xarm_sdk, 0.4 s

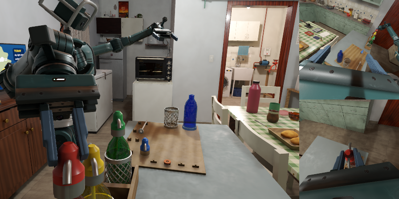R 26 -902 289, 9 -75 -65, -99 -14 3, 27. L 597 0 498, -3 -93 -36, -100 3 0, 110. Base. Camera 36 -1168 421, 35 91 -23, 93 -36 2
right.set_servo_cartesian([26.2, -901.9, 288.5, 177.6, -49.3, -79.8])
right.set_gripper_position(207)
left.set_servo_cartesian([596.9, 0.3, 497.9, 179.6, -68.7, -91.6])
left.set_gripper_position(850)
base.move(0.0, 0.0, 0.0)

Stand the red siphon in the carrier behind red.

right.set_servo_cartesian([26.3, -912.1, 278.6, 178.4, -48.6, -80.5])
right.set_gripper_position(121)
left.set_servo_cartesian([595.9, -8.7, 499.2, 179.6, -68.2, -91.7])
base.move(0.0, -0.5, 0.0)
